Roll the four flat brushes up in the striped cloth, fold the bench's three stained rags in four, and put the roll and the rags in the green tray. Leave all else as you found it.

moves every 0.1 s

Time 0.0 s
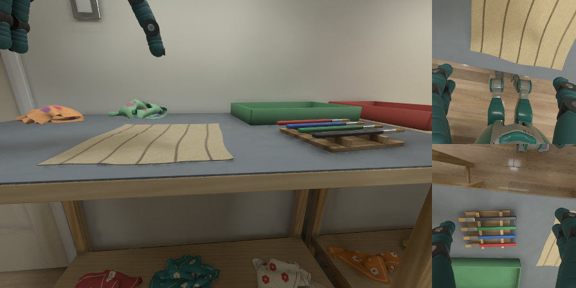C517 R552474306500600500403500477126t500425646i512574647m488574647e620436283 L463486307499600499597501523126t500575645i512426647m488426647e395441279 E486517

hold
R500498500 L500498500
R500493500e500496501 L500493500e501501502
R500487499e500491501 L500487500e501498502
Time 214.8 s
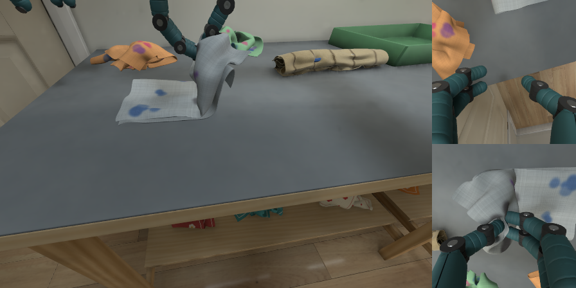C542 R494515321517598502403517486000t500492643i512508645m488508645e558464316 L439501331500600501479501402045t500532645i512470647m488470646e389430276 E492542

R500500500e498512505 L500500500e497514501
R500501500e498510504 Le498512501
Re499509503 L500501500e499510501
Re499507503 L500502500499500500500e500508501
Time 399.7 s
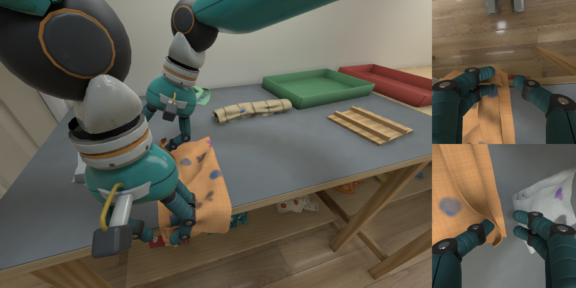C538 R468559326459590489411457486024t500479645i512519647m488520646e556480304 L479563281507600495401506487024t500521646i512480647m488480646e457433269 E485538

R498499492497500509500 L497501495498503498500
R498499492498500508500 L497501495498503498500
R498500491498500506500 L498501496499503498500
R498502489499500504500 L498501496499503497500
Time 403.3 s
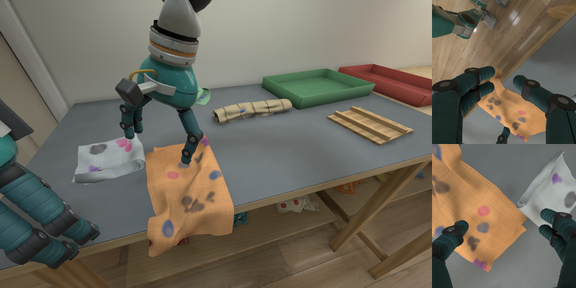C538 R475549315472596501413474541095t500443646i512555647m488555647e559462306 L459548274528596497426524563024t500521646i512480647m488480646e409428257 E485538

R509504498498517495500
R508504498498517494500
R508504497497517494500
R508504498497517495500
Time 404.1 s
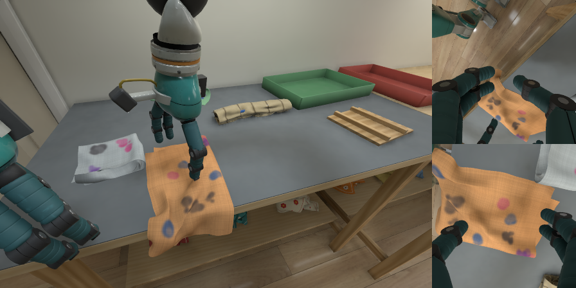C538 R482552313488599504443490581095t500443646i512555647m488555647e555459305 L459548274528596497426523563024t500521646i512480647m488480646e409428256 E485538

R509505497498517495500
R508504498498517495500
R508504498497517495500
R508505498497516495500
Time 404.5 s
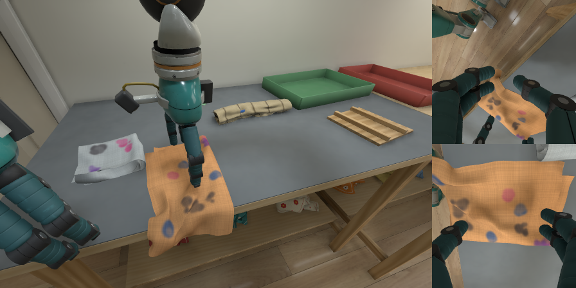C538 R486554312497600502465497594095t500443646i512555647m488555647e554460305 L459548274528596497426524563024t500521646i512480647m488480646e409428257 E485538

R505507499499510497500
R502510500
R501512500
R501511500
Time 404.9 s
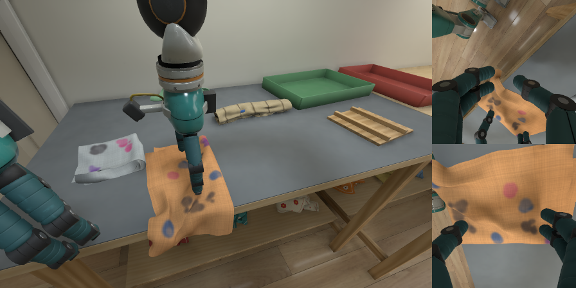C538 R488558312500600501474499596095t500443646i512555647m488555647e553462305 L459548274528596497426524563024t500521646i512480647m488480646e409428257 E485538

R501511500
R501511501e497504500
R500508501
R499505500
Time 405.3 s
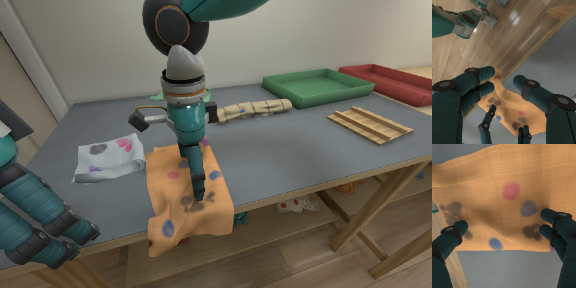C538 R488563312500600501474499596095t500443646i512555647m488555647e552464305 L459548274528596497426524563024t500521646i512480647m488480646e409428257 E485538

R500505500
R501504500
R502502502
R503501503
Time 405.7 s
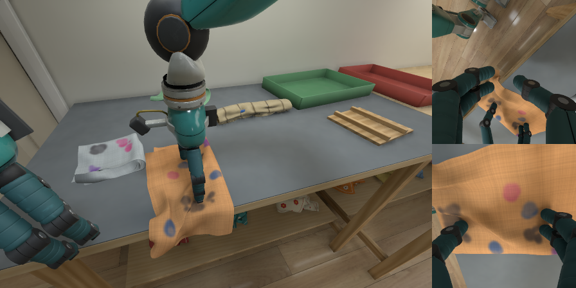C538 R488564312500600501474499596096t500443646i512555647m488555647e552466305 L459548274528596497426524563024t500521646i512480647m488480646e409428257 E485538

R504501504
R504501505
R504501505t500501500
R504501504
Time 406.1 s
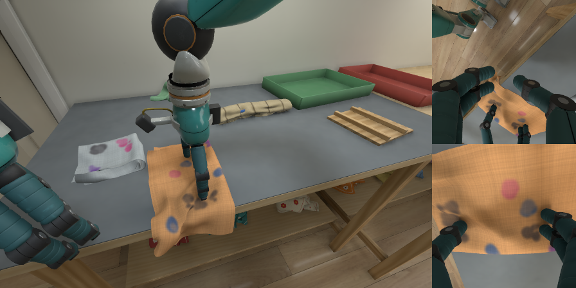C538 R490564314500600501474499596097t500442645i512555647m488555647e553466305 L459548274528596497426524562024t500521646i512480647m488480646e409428257 E485538

R504501504t500502500
R504501504
R504500504
R504500504i500501499
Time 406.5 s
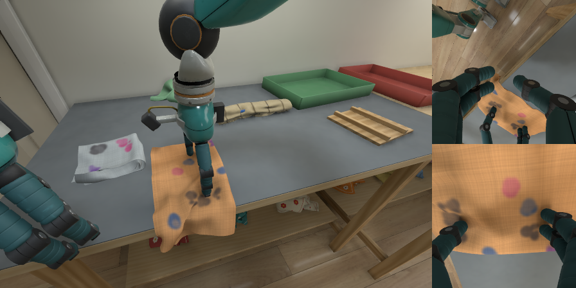C538 R492564316500600501474499596096t500443645i512555647m488555647e555466305 L459548274528596497426524562024t500521646i512480647m488480646e409428257 E485538

hold
Ri500501500
hold
hold
R500492500
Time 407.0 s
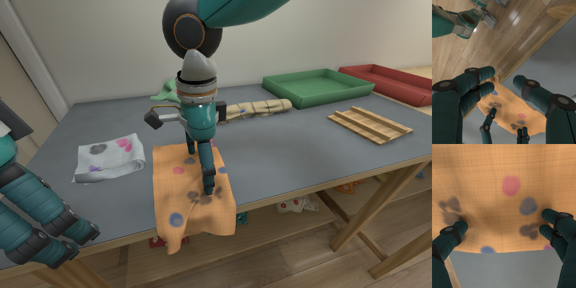C538 R492564316500600501474499596096t500443645i512557647m488555647e555466305 L459548274528596497426524563024t500521646i512480647m488480646e409428257 E485538

R500482499
R500478499
R501480498500500501500t500504500i500496500m500496500
R505487495503497504500t500512500i500489500m500488500
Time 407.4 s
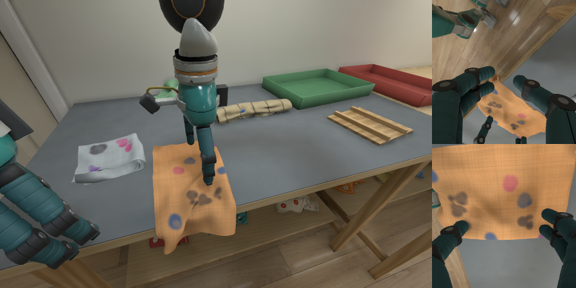C538 R493556316499600502474498596095t500444645i512556647m488555646e558460305 L459547274528596497426524563024t500521646i512480647m488480646e409428257 E485538

R510494491507493508500i500489500m500488500e523486499
R513498489508491511500t500509500i500489500m500488500
R512498488508491511500i500488500m500488500
R512499487508492511500t500503500i500488500m500489500
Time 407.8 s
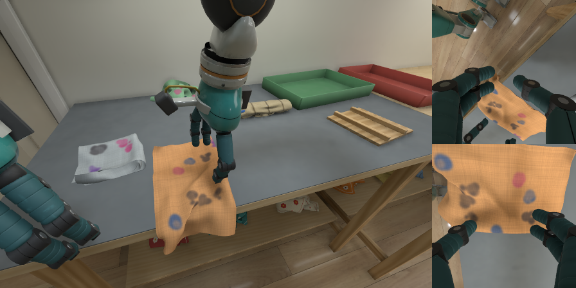C538 R497554312484598512464483591070t500455646i512543647m488541646e569456305 L459548274528596497426524562024t500521646i512480647m488480646e409428256 E485538

R512498488508492511500t500504500i500490500m500495500
R512498489508491511500t500507500i500495500m500496500
R512498489508491511500t500502500
R512498489508491511500t500508499i500493499m500491499
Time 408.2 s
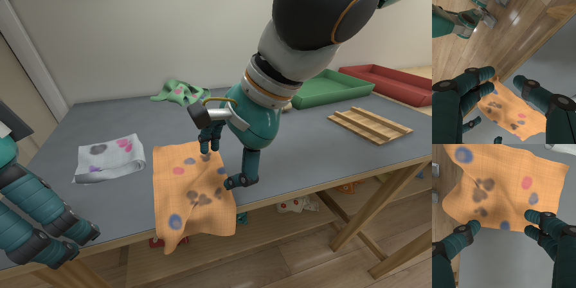C538 R502553307466592521457465583057t500461646i512534647m488535647e584459302 L459548274528596497426524563024t500521646i512480647m488480646e409428256 E485538

R512499489508492511500t500505500i500499500m500498500
R512499489508492511500
R511498490508491511500
R511498490508491511500t500501500
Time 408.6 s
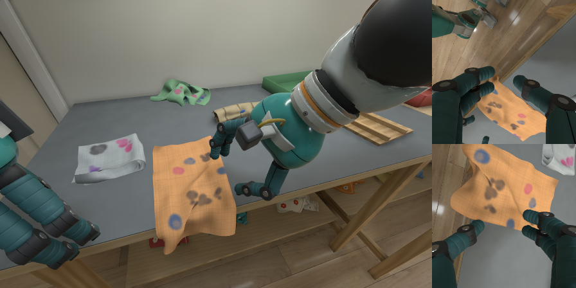C538 R506552302449582526454448572050t500465645i512533647m488532646e600465296 L459548274528596497426524563024t500521646i512480647m488480646e409428256 E485538

R512499490509492511500m500501500
R512499490509492512500
R511498490508491512500
R511498490508491511500e529513474
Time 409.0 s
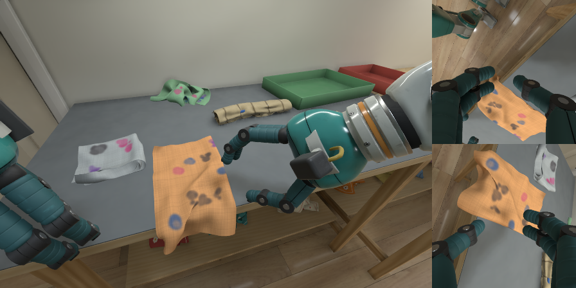C538 R511551298433568528455432558050t500466645i512533647m488533646e615472286 L459548274528596497426524563024t500521646i512480647m488480646e409428256 E485538

R511499490509492511500e528515472
R512499490509492512500
R511499491509491511500
R508504493508491510500
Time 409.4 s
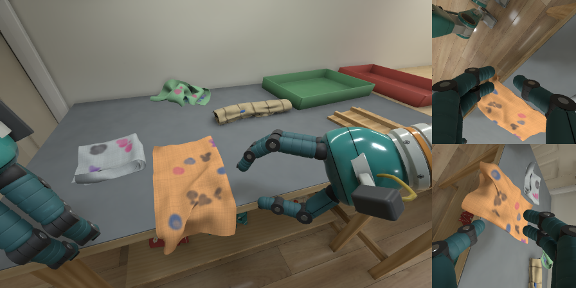C538 R516550293419552527461418542050t500466645i512533647m488533646e626480272 L459548274528596497426524563024t500521646i512480647m488480646e409428256 E485538

R504509496507492510500
R503512497507493509500
R503512498507494509500
R504512498507494509500
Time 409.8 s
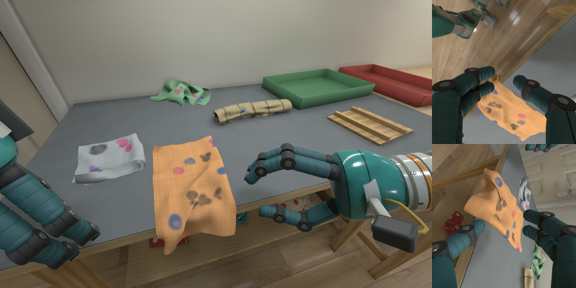C538 R517554292410538521469410530050t500466645i512533647m488533646e632499253 L459548274528596497426524562024t500521646i512480647m488480646e409428256 E485538

R505513499507494509500e492552448
R505513499508493510500e485547455
R505513498508493510500e482538466
R504511499508493510500
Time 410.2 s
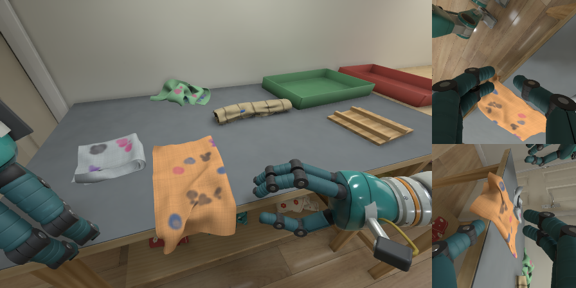C538 R520560291404523515479404516050t500466645i512533647m488533646e626518234 L459547274528596497426523563024t500521646i512480647m488480646e409427257 E485538

R504513498508492510500
R504513498508492510500
R503513498507492510500
R502510499506494508500
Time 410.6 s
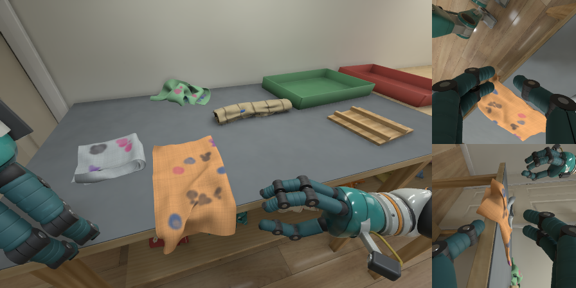C538 R522565289400507505493400503050t500466645i512533647m488533646e617528231 L459547274528596497426524562024t500521646i512480647m488480646e409427257 E485538

R501505499503497504500
hold
hold
hold
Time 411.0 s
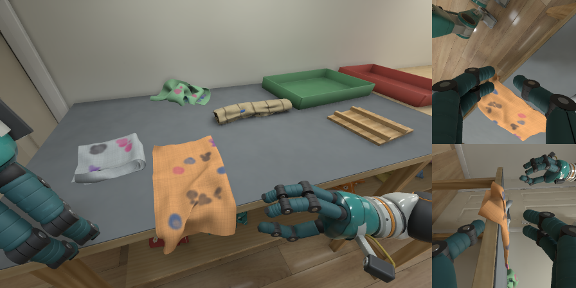C538 R522566289400503503497400500050t500466645i512533647m488533646e615530231 L459547274528596497426523563024t500521646i512480647m488480646e409427257 E485538

R499502501504500501500t500497500i500503500m500503500
R498505502509500502500
R497506502510500503500
R497505502510500503500
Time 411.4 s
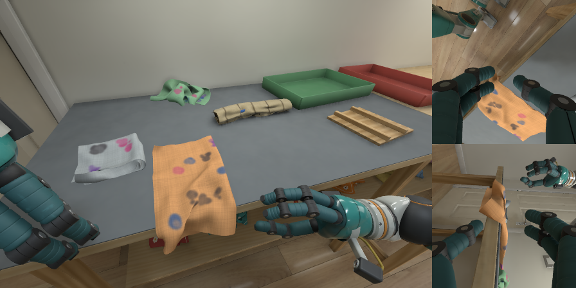C538 R521568289400500503500401488055t500463645i512535647m488535646e612533231 L459547274528596497426524562024t500521646i512480647m488480646e409427257 E485538

R497505502510500503500
R498505502510500503500
R497505502510500503500
R497505502509501502500
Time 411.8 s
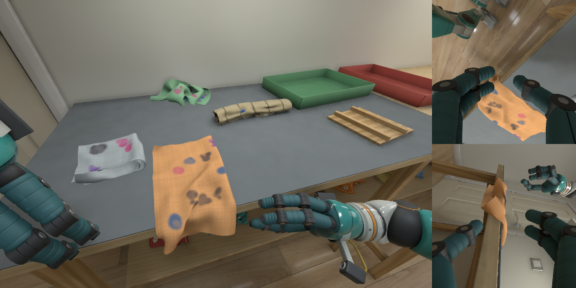C538 R520570290400495502504404473055t500463645i512536647m488535646e607536231 L459547274528596497426524563024t500521646i512480647m488480646e409428257 E485538

R495504502507501502500
R493502503506500502500
R492501504506500501500
R492501504505500501500
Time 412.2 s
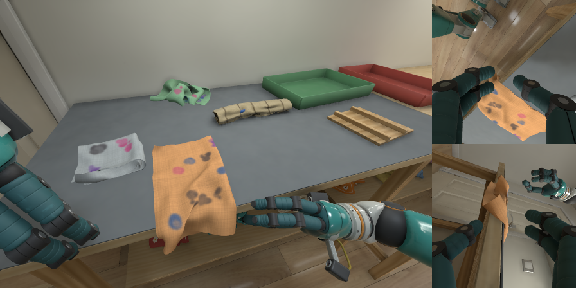C538 R517571292400493502506407464055t500463645i512536647m488535646e603538232 L459547274528596497426524563024t500521646i512480647m488480646e409427257 E485538

R492500504505500502500
R491500503504500501500
R486501499503500500500
R481500496
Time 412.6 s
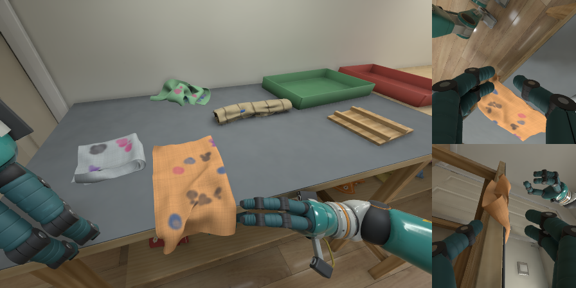C538 R511571292400491502508409459055t500463645i512536647m488535646e600540234 L459547274528596497426524563024t500521646i512480647m488480646e409427257 E485538

R479500494500500500500
R479500494
R479500494
R479500494
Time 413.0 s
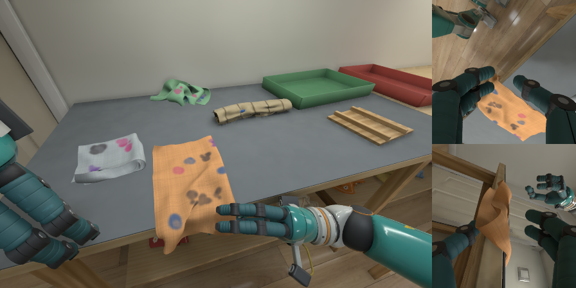C538 R502571289400491502508409459055t500463645i512536647m488535646e596541233 L459547274528596497426524563024t500521646i512480647m488480646e409428257 E485538

R479500494
R480500494t500501500i500499500m500499500e488505496
R488498494498500500500
R497496494497500499500
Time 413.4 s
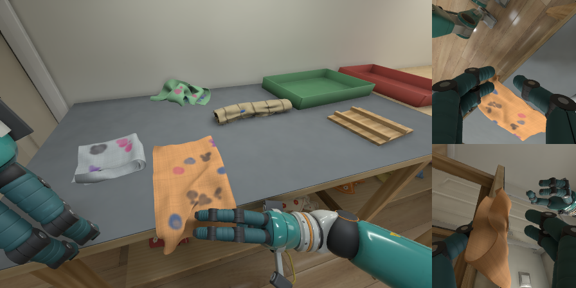C538 R495571287400491502508408461054t500464645i512535647m488535646e592543232 L459548274528596497426524562024t500521646i512480647m488480646e409428257 E485538

R501496493497500499500
R501496494497500499500
R500495496495500498500t500504500i500496500m500497500
R500494499493500498500t500503500i500497500
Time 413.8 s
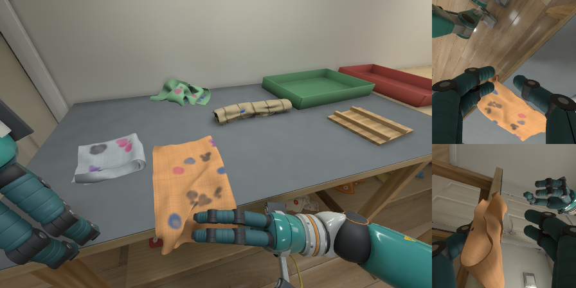C538 R495569285400494502505406467051t500465645i512534647m488534646e595542230 L459548274528596497426524562024t500521646i512480647m488480646e409428257 E485538

R500495500492500498500t500505499i500496499m500496499
R500495501493500498500t500511498i500491498m500491499
R499494501493500498500t500503500i500497500m500498500
R499495500493500498500t500509498i500492499m500493499
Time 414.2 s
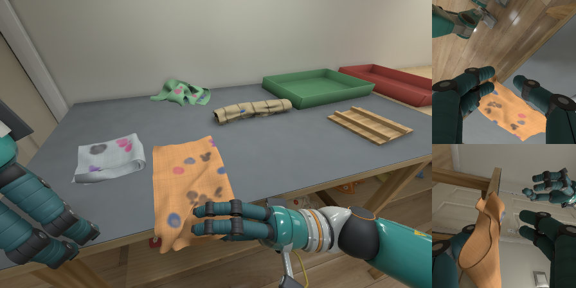C538 R495566285400497503502402478038t500472644i512528646m488528646e598541231 L459548274528596497426524563024t500521646i512480647m488480646e409428257 E485538

R500497500t500496501i500502501m500502501
R500499500499500500500
Ri500504501
hold
hold
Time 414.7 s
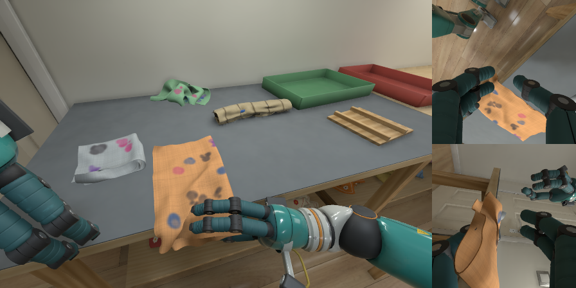C538 R495566285400497503502402480043t500469645i512529647m488529647e599540231 L459548274528596497426524563024t500521646i512480647m488480646e409428257 E485538

hold
R500499501498500500500t500502500i500498500m500498500
R500498501497500499500t500503499i500497499m500497499
R500497501497500499500t500503500i500497500m500496500
R500498501497500499500t500503499i500497499m500497499
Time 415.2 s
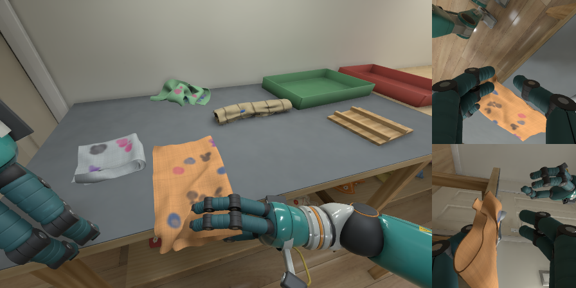C538 R495565286400498503501401483039t500471645i512527646m488527646e600540232 L459548274528596497426524563024t500521646i512480647m488480646e409428257 E485538

R500498502496500499500t500509498i500492498m500492498
R500498502497500499500t500504501i500496500m500496500
R500498501497500499500i500497501m500497501
R499498501497499499500t500501502i500498502m500498502
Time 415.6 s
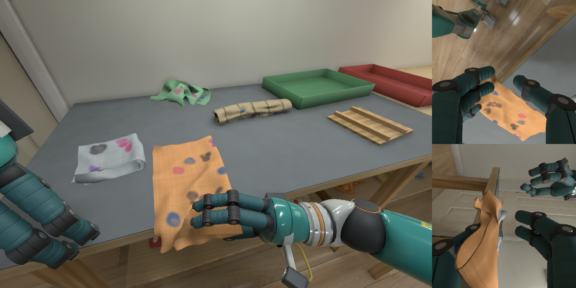C538 R495565286400500504500401489029t500476645i512523646m488522646e602539234 L459548274528596497426524563024t500521646i512480647m488480646e409428257 E485538

R499499501497499499500t500504501i500497501m500497501
R500501501t500503499i500498499m500498499
R501503500499501500500t500510497i500492498m500492498
R500503500499501500500t500506500i500495500m500494500
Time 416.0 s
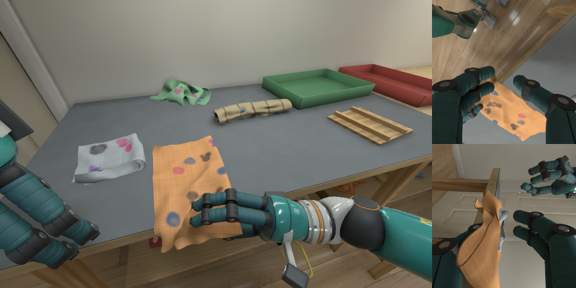C538 R495565287400501503499400492022t500480645i512519646m488519646e602538235 L459548274528596497426524562024t500521646i512480647m488480646e409428257 E485538

R500502501499500500500t500503501m500496501
R500502501499500499500t500502502i500497501m500497501
R500502500498500499500t500504500i500495500m500495500
R500502500t500505500i500495500m500494500
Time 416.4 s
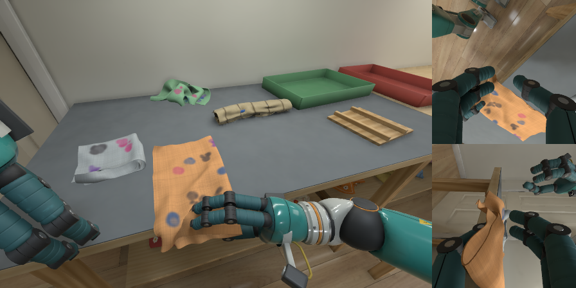C538 R495566287400502503498400494011t500485646i512514647m488514647e602538235 L459548274528596497426524562024t500521646i512480647m488480646e409428257 E485538

R500503501499500500500t500506500i500495500m500495500
R500502500499500500500t500505500i500495500m500495500
R500501500t500505500i500495500m500494500
Rt500505500i500495500
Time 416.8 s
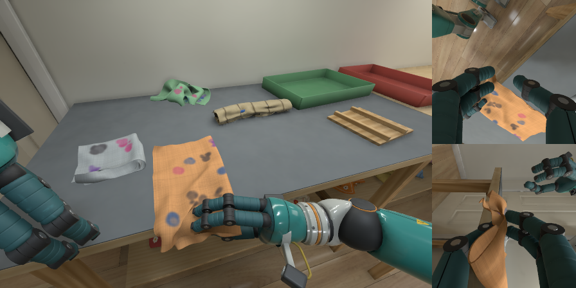C538 R495567287400502503498400495000t500492646i512509647m488508647e602538235 L459548274528596497426524563024t500521646i512480647m488480646e409428257 E485538

Rt500505500i500495500m500494500
Rt500507499i500494499m500493499
Rt500503499i500492499
Rt500509496i500493497m500493497
Rt500517492i500487494m500487494
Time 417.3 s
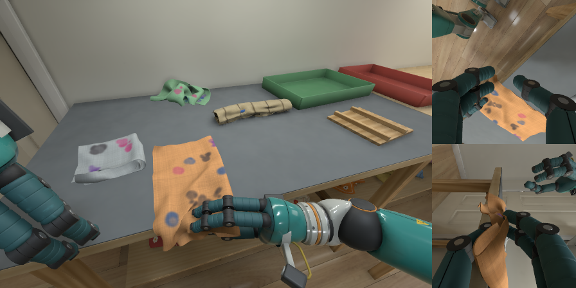C538 R495567287400502503498400495000t500492647i512506648m488505648e602538235 L459548274528596497426524563024t500521646i512480647m488480646e409428257 E485538

Rt500525486i500482490m500481490
R500498500497500499500t500525486i500481490
R499493501491500497500m500480490
R499489502486500495500
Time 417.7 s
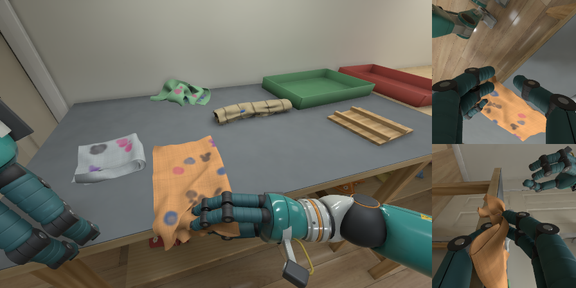C538 R495565287400505503495400504000t500494647i512505647m488504648e603537237 L459548274528596497426524563024t500521646i512480647m488480646e409428257 E485538

R500487503485500495500
R500487502485500495500m500481490
R499487502485500495500
R499488503485500495500
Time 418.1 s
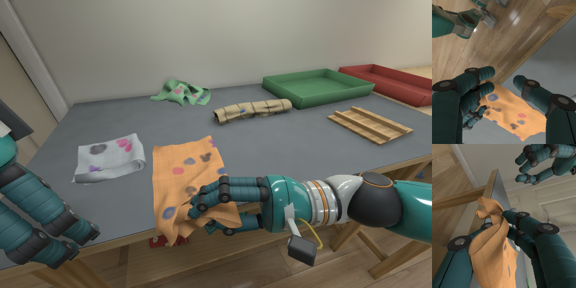C538 R495559288401513501488404527000t500494647i512505647m488504648e610530246 L459548274528596497426524563024t500521646i512480647m488480646e409428257 E485538

R498488506484500495500e508482525
R498487507483500494500e506479528
R498486508483500494500e506476531
R498486508483500494500
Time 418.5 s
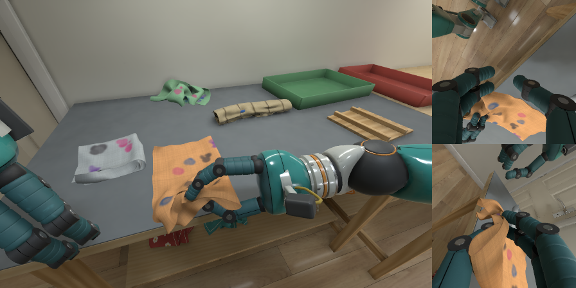C538 R494554292402521497481415550000t500494646i512505647m488504648e613520258 L459548274528596497426524563024t500521646i512480647m488480646e409427257 E485538

R498488508482500494500
R498488509483500495500
R498491509485500495500
R498493509486500495500
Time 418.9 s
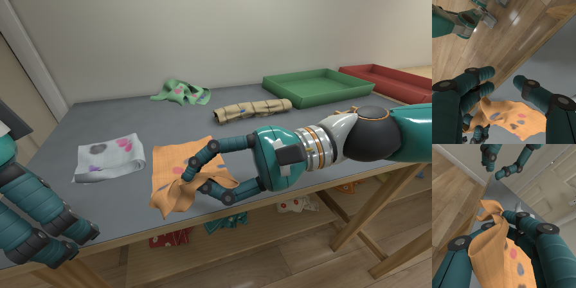C538 R493549295404527492475432569000t500494646i512505647m488504648e613510270 L459547274528596497426524562024t500521646i512480647m488480646e409427257 E485538

R497494510486501495500
R497494510487501495500
R497493509487500495500
R498493509486500495500
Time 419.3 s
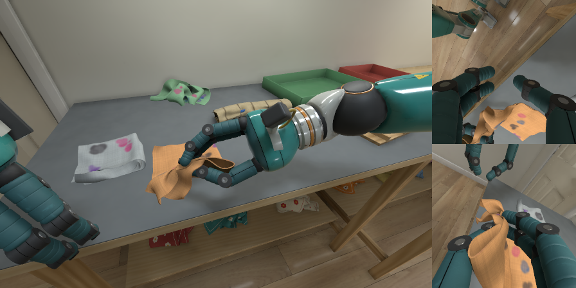C538 R491546300406532487471449581000t500494646i512505647m488504648e611503278 L459547274528596497426524562024t500521646i512480647m488480646e409427257 E485538

R498494510486501495500
R497495511486501495500
R496496513485501495500
R495497514483501494500e485484518
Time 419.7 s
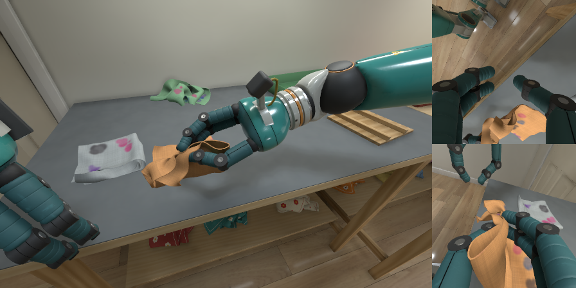C538 R490544305408535481470471591000t500494646i512505647m488504648e607497284 L459547274528596497426523563024t500521646i512480647m488480646e409427257 E485538

R496498515483501494500e483481519
R496498516483501494500e482482518
R496498515483501494500e481484516
R495499514484501494500e480486515
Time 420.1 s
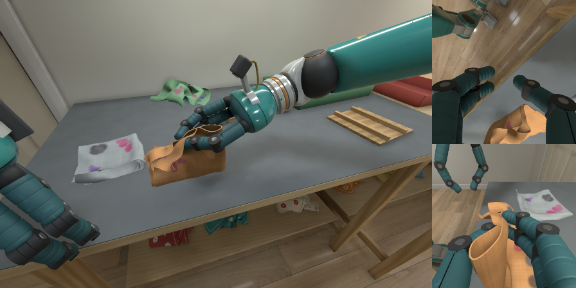C538 R488544311411536473470498595000t500494646i512505647m488504648e599490292 L459548274528596497426523562024t500521646i512480647m488480646e409428257 E485538

R496501515485502495500e480488514
R496505514485502495500e479491513
R496505515486501495500e477493511
R496504515486501495500e475494510
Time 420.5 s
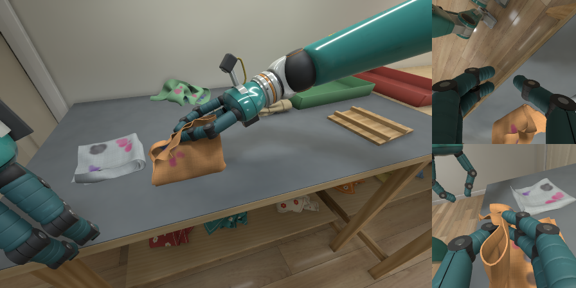C538 R487545317413536466473522594000t500494646i512505647m488504648e590485298 L459548274528596497426523563024t500521646i512480647m488480646e409428257 E485538

R496505514486501495500e473492510
R496507512486501495500e471492510
R497506511489502496500e474493508
R498506510492501497500e476495506
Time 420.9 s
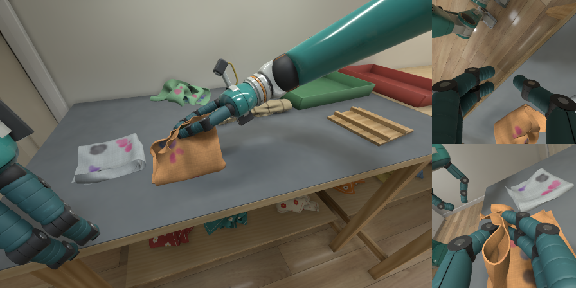C538 R485548322414534461476541588000t500494646i512505647m488504648e578482302 L459548274528596497426523563024t500521646i512480647m488480646e409428256 E485538

R498507509492501497500e475498505
R498509508492501497500e473500504
R498508509492501497500e471499503
R498505507494501498500e475500501
